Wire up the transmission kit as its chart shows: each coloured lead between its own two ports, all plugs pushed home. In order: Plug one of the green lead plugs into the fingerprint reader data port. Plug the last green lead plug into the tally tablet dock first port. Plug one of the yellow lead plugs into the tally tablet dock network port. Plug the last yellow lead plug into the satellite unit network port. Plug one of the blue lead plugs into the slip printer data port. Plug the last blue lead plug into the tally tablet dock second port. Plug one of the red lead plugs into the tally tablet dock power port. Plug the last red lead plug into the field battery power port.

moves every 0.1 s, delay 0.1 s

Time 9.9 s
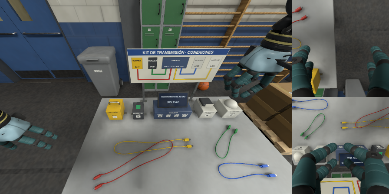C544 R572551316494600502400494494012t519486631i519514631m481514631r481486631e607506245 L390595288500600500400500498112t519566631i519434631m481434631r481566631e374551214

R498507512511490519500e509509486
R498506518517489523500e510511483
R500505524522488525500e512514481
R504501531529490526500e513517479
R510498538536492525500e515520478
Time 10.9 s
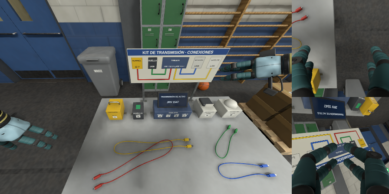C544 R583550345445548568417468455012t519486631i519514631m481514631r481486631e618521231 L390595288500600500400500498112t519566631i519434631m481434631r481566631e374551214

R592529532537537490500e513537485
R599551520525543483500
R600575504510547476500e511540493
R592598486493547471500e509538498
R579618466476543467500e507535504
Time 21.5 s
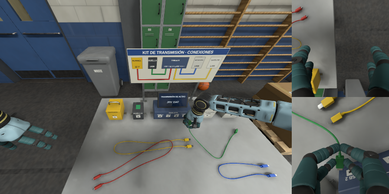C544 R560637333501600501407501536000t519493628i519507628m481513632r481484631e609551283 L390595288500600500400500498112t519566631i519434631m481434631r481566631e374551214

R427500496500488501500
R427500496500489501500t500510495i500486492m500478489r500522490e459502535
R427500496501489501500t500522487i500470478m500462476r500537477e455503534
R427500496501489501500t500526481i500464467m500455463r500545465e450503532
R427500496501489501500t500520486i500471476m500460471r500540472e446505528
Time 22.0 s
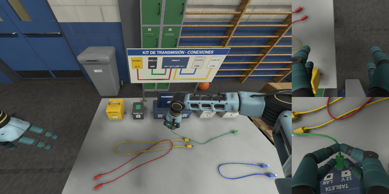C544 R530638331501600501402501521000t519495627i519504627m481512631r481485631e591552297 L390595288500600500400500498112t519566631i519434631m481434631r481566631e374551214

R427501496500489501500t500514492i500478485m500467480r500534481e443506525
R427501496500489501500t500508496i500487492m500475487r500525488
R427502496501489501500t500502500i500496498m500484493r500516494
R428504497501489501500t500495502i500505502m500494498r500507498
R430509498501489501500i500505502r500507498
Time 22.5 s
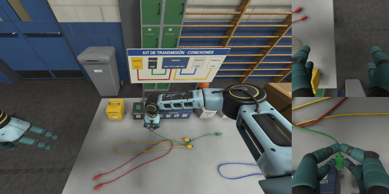C544 R500639330501600501400501505000t519493628i519506628m481513632r481484632e567556306 L390595288500600500400500498112t519566631i519434631m481434631r481566631e374551214

R439514504501491501500r500507498e439517501
R458517514501494501500t500509495i500487493m500478489r500522490
R477516521501496501500t500522487i500470478m500463475r500538476
R492513523t500526482i500464469m500455464r500546465
R499509518t500520487i500472477m500460471r500540472
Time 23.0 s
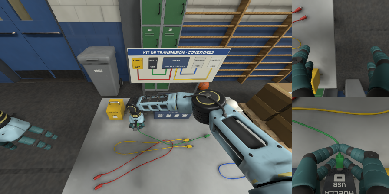C544 R483645335501600500400501496000t519495627i519504626m481512631r481485631e548562305 L390595288500600500400500498112t519566631i519434631m481434631r481566631e374551214

Rt500514492i500479485m500467479r500533480
Rt500507496i500487492m500475486r500525487
Rt500501500i500496498m500484493r500516493
Rt500495503i500506503m500494498r500506498
hold
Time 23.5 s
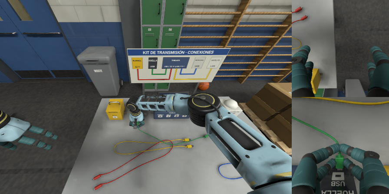C544 R483646337500600501400500496000t519492628i519506627m481513631r481484631e547564305 L390595288500600500400500498112t519566631i519434631m481434631r481566631e374551214

hold
Rt500510495i500486493m500478489r500522490
R502499500t500522487i500469479m500463476r500538477
Rt500527481i500464468m500455463r500546465
Rt500520487i500472477m500460471r500541472
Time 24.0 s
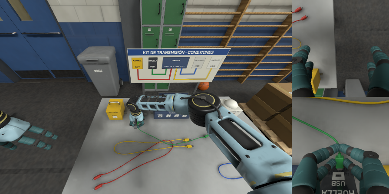C544 R483646338500600501400500496000t519495627i519504626m481512631r481485631e547564305 L390595288500600500400500498112t519566631i519434631m481434631r481566631e374551214

Rt500514491i500479485m500467479r500533480
Rt500508496i500488492m500475487r500525488
Rt500502500i500497498m500484493r500516494
Rt500495503i500506503m500494498r500506498
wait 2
Rt500508496i500490495m500482492r500519492
Rt500521488i500472481m500466478r500535479
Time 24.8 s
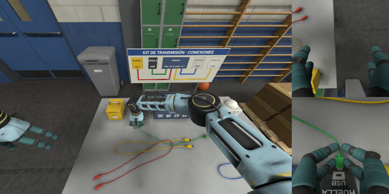C544 R483646338500600501400500496003t519490630i519509629m481513632r481483632e547564305 L390595288500600500400500498112t519566631i519434631m481434631r481566631e374551214

Rt500528480i500462467m500455463r500546465
R502500496t500521486i500470476m500459470r500541472
R502500488499501500500t500515492i500478485m500466479r500534480
R503503481t500509495i500486491m500474486r500526487
R503512479499502500500t500503499i500494497m500483492r500517493
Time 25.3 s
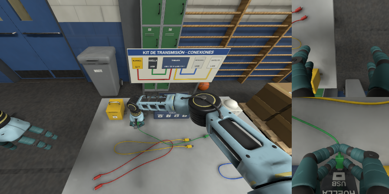C544 R483646336500600501400500496000t519495627i519504626m481512631r481485631e548563305 L390595288500600500400500498112t519566631i519434631m481434631r481566631e374551214

R503519483t500496502i500504502m500493497r500507498
R502521489t500496502i500505502m500494498r500506498
R501517494i500504502
R501510497t500508496i500489494m500480491r500520491
R501505499t500521488i500471480m500464477r500536478
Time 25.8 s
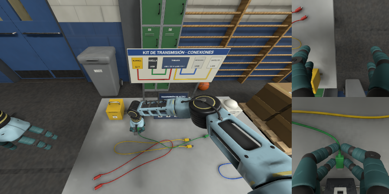C544 R484653331500600500400500497002t519491629i519509628m481514632r481484631e548567304 L390595288500600500400500498112t519566631i519434631m481434631r481566631e374551214

Rt500526481i500464468m500455463r500545465
Rt500520486i500471477m500459470r500541472
Rt500514491i500479485m500466479r500534480
Rt500509495i500485491m500473485r500528486
Rt500504497i500491494m500477488r500523489
Rt500492501i500506500m500491495r500510495
Rt500480503i500521504m500506499r500497499
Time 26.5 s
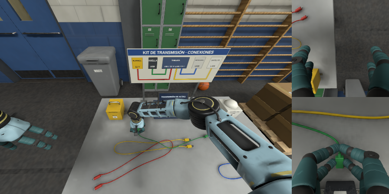C544 R484654331500600500400500497000t519492627i519505626m481513631r481484631e548567304 L390595288500600500400500498112t519566631i519434631m481434631r481566631e374551214

Rt500479504i500525505m500509500r500494500
Rt500486503i500518504m500509500r500494501
R501499499t500496501i500507502
R501495499t500501500m500502500r500498500
R501490499t500503500i500498500
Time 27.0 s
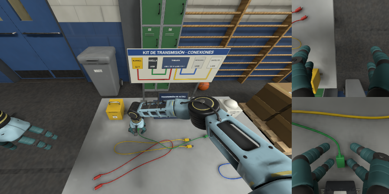C544 R484654331500600500400500497038t519472631i519527631m481522631r481478631e548567304 L390595288500600500400500498112t519566631i519434631m481434631r481566631e374551214

R501480499t500503500e503487503
R501471499i500497500e505482504
R501473499t500502500e506483503
R501482499e502490502
Ri500499500
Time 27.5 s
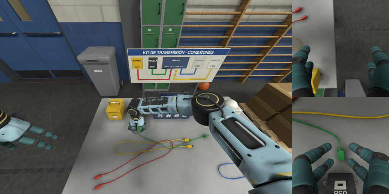C544 R484646331500600501400500497031t519476631i519524631m481522631r481478631e551562305 L390595288500600500400500498112t519566631i519434631m481434631r481566631e374551214

Rt500501500i500499500
hold
Rt500501500i500499500
R501503499500499501500t500501500i500499500
R500512499500497501500
R500521500500495501500
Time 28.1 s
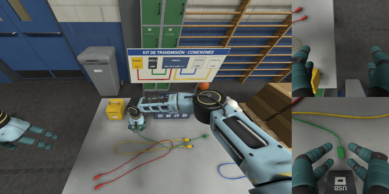C544 R484645331500600500400500497028t519478631i519522631m481522631r481478631e551562305 L390595288500600500400500498112t519566631i519434631m481434631r481566631e374551214

R501525500500494500500
R501523500500494500500
R501518499500495500500
R502512499
R502507499500498500500
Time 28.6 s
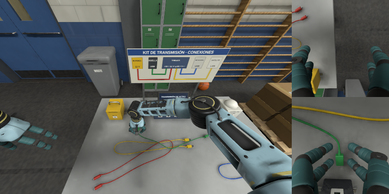C544 R483654331500600500401500489028t519478631i519522631m481522631r481478631e548568304 L390595288500600500400500498112t519566631i519434631m481434631r481566631e374551214

hold
hold
hold
Rt500502500i500498500m500498500r500502500
Rt500505500i500496500m500496500r500504500
Ri500496500
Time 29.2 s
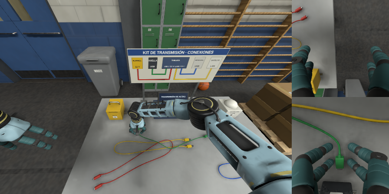C544 R484655331500600500401500488026t519479631i519521631m481522631r481479631e548568304 L390595288500600500400500498112t519566631i519434631m481434631r481566631e374551214

Rt500505500i500496500m500496500r500504500
Rt500505500i500496500m500496500r500504500
Ri500496500m500496500r500504500
Rt500505500i500496500m500496500r500504500
Rt500504500i500496500m500496500r500504500
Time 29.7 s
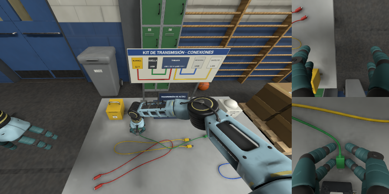C544 R484655331500600500401500488013t519486631i519515631m481517631r481484631e548568304 L390595288500600500400500498112t519566631i519434631m481434631r481566631e374551214

Rt500505500i500496500m500501500r500499500
Rt500505500i500496500m500501500
Rt500505500i500496500
Rt500505500i500496500
Rt500505500i500496500
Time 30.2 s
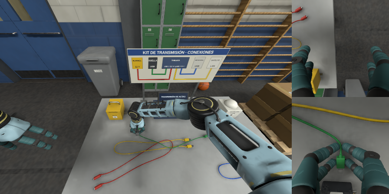C544 R484655331500600500401500488000t519493631i519510631m481517631r481483631e548568304 L390595288500600500400500498112t519566631i519434631m481434631r481566631e374551214

Rt500505500i500495500
Rt500506500
Ri500494499
Rt500503499i500495499
Rt500512494i500483492m500486495r500514495
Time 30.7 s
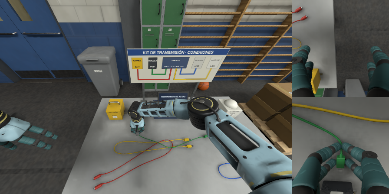C544 R484654332500600499401500488000t519495633i519510633m481517631r481483631e548568304 L390595288500600500400500498112t519566631i519434631m481434631r481566631e374551214

Rt500524485i500466478m500468483r500531483
Rt500533475i500455461m500457469r500542469
Rt500533475i500455461m500458468r500541469
R500495498r500541469
R501485499
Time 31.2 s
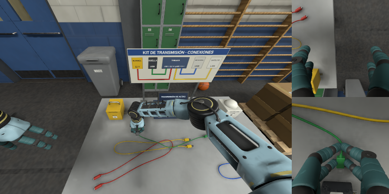C544 R484655331500600499401500488000t519497631i519507631m481514630r481487630e548568304 L390595288500600500400500498112t519566631i519434631m481434631r481566631e374551214

R501473498502503501500i500457462e508481505
R501464498505508501500
R501471505506509501500
R501488516504507500500
R501502522
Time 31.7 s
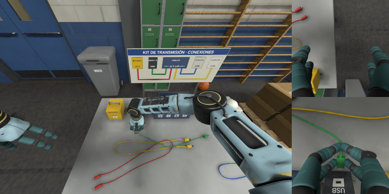C544 R484644332499600505400499495000t519497631i519507631m481514630r481487630e551561306 L390595288500600500400500498112t519566631i519434631m481434631r481566631e374551214

R500507521
R501505514
hold
R501501502
Rt500530477
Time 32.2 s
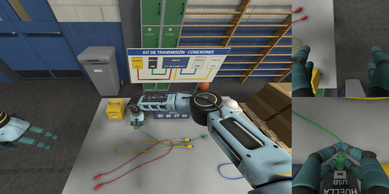C544 R484646339500600505400500497000t519498631i519507631m481514630r481487630e548563305 L390595288500600500400500498112t519566631i519434631m481434631r481566631e374551213

hold
hold
hold
R502499501500498500500
R503498503500496500500
R503498505501495500500
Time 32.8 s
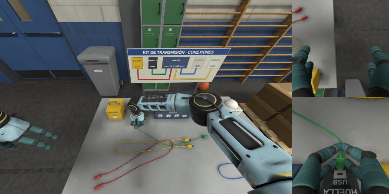C544 R484646339500600505400500496000t519498631i519507631m481514630r481487630e548563305 L390595288500600500400500498112t519566631i519434631m481434631r481566631e374551214

R502498506501496500500
R502499506
R501499506
R501499506
R501500507
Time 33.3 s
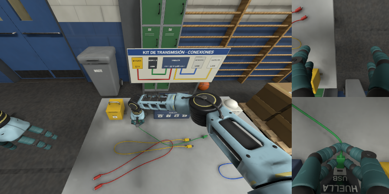C544 R484646342499600505400500492000t519498631i519507631m481514630r481487630e547564305 L390595288500600500400500498112t519566631i519434631m481434631r481566631e374551214

R501500506
R501500507
R501500508
R501500509
R501501510
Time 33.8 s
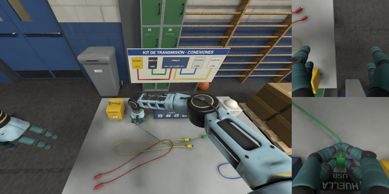C544 R484646345500600505400500491000t519498631i519507631m481514630r481487630e545565305 L390595288500600500400500498112t519566631i519434631m481434631r481566631e374551215

R501501512
R501501512
R501500512
R501500501500500500500
R501500500
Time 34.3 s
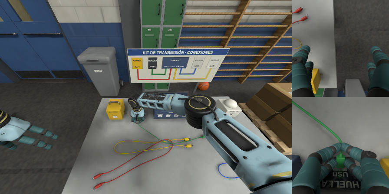C544 R483647347500600505400500491000t519498631i519507631m481514630r481487630e543566305 L390595289500600501400500498112t519566631i519434631m481434631r481566631e374551216

hold
hold
hold
hold
R501499499501500501500
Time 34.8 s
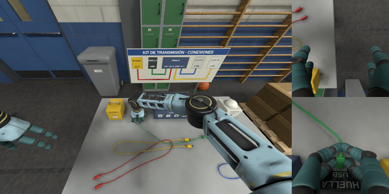C544 R484646346500600504400500491000t519498631i519507631m481514630r481487630e545565304 L390595288500600500400500498112t519566631i519434631m481434631r481566631e374551215

R501499497
hold
hold
hold
hold
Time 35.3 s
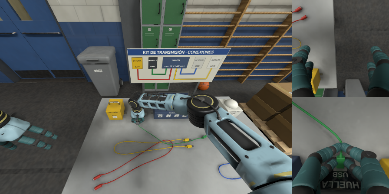C544 R484646345499600505400500491000t519498631i519507631m481514630r481487630e546565304 L390595288500600500400500498112t519566631i519434631m481434631r481566631e374551213

R501499499t500527481i500461467m500462473r500538473
Rt500511492i500478485m500476488r500523488
R501499500t500490499i500503498m500498499r500502499
Rt500483500i500513500m500506501r500493501
R501495498t500482501i500516501m500506501r500493501
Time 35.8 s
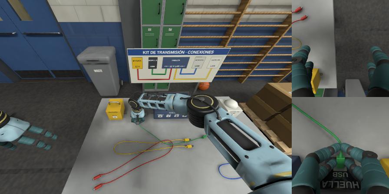C544 R484646345499600505400499491004t519489630i519510630m481516631r481484630e546565304 L390595288500600500400500498112t519566631i519434631m481434631r481566631e374551214

R501489495t500490501m500506501r500494501
R502479492i500505500m500503500r500497500
R502473489t500501500m500501500r500499500
R501477491i500499500m500499500r500501500
hold
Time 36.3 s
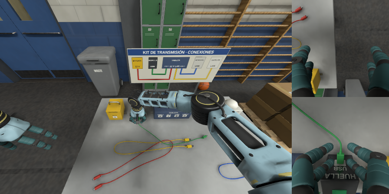C544 R484639343499600506400499491025t519480631i519521631m481521631r481479631e550561305 L390595288500600500400500498112t519566631i519434631m481434631r481566631e374551214

hold
hold
R501499499
hold
R509499497500503501500t500504500i500495500m500495500r500504500
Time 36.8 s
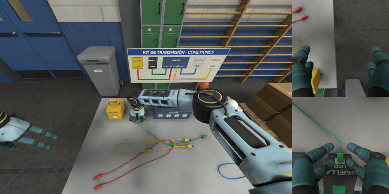C544 R484638342499600505400499491024t519480631i519520631m481520631r481480631e550560305 L390595288500600500400500498112t519566631i519434631m481434631r481566631e374551214

R521498493500507502500e524494502
R539498489500513504500t500504500i500495500m500495500r500504500e544491502
R556498484500519506500t500502499i500495498m500495498r500505498e563488498
R568498480499523507500t500510496i500483493m500483493r500517493
R574499478499525508500t500503499i500495498m500494498r500505498
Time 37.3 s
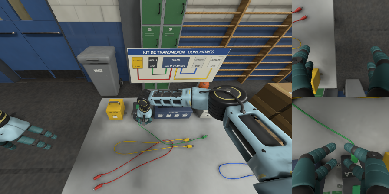C544 R500637338494600507401494510008t519487629i519511629m481510629r481489629e569556305 L390594288500600500400500498112t519566631i519434631m481434631r481566631e374551214

R575499477500526508500t500508498i500488495m500487495r500512496
R575499477500527508500t500496503i500508504m500508504r500493504e576495465
R575499477501527507500m500508503e573493457
R576500478502527507500
R576501478502526507500
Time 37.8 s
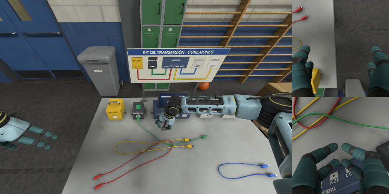C544 R533637329486598513415481548010t519486631i519513631m481513631r481487631e600554291 L390595288500600500400500498112t519566631i519434631m481434631r481566631e374551214

R576501478503526507500
R576501478503526507500
R575501479504527506500
R575503479505527506500
R574505479505526505500
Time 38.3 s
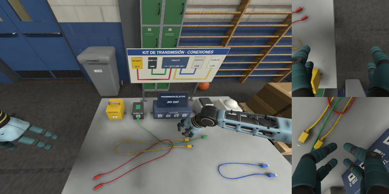C544 R560638323483596523437471572011t519486631i519514631m481514631r481486631e621555262 L390595288500600500400500498112t519566631i519434631m481434631r481566631e374551214

R571508480505525504500
R565511482505522503500
R553514486505519502500
R540515489504514502500
R526513493502509501500
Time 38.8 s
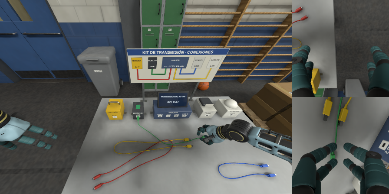C544 R585642317486593535463463585011t519486631i519514631m481514631r481486631e626555239 L390595288500600500400500498112t519566631i519434631m481434631r481566631e373551214

hold
hold
hold
R500500499
hold
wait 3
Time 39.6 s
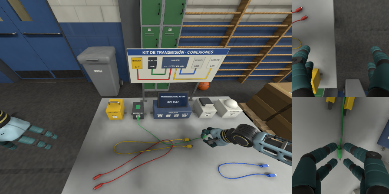C544 R589644316487593536467462586011t519486631i519514631m481514631r481486631e626555237 L390595288500600500400500498112t519566631i519434631m481434631r481566631e374551214

R499500499
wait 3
R500511501
R501522502499500500500
R501526502499499500500
R500520502499499500500
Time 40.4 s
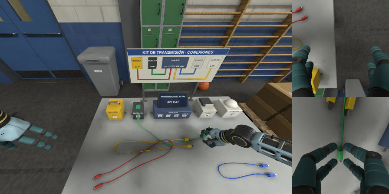C544 R589650317487593535467463587011t519486631i519514631m481514631r481486631e626556241 L390595288500600500400500498112t519566631i519434631m481434631r481566631e374551214

R499512503
R497505505
R497502508496500498500
R496503509491500497500m500501501
R496503510486500495500
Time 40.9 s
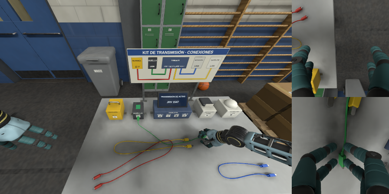C544 R588652319488594533466465587011t519486631i519514631m481514630r481486631e625557248 L390595288500600500400500498112t519566631i519434631m481434631r481566631e374551215

R497504508483500494500
R497503506482500493500
R498502505482500493500
R498502504484500494500m500496500
R498503503486500495500m500496499r500501499e489500530
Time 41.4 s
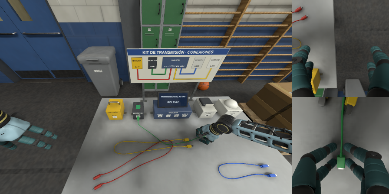C544 R587654321496599510464489592012t519486631i519514631m481517632r481485632e621558261 L390595288500600500400500498112t519566631i519434631m481434631r481566631e374551214

R498503502m500495499
hold
hold
Rm500496499r500503500
hold
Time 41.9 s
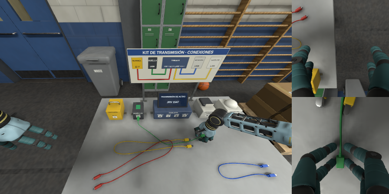C544 R586655322500600501463500593012t519486631i519514631m481515632r481484631e619558266 L390595288500600500400500498112t519566631i519434631m481434631r481566631e374551214

Rm500496498r500504499
Rt500505500i500495500m500497499r500501499
Rm500498500
Rt500505500i500495500m500499500
R501501499500500500500t500505500i500495500r500501500
Rt500505500i500495500r500501500
